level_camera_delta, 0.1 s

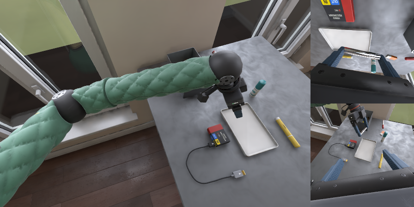R 399 359 52, -43 58 69, 73 -22 64, 110. L 252 494 295, 45 89 3, -7 0 100, 94. Camera 604, -5 85 52, 100 6 0

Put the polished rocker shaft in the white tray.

R500500500500500500500 L540506469500510500490
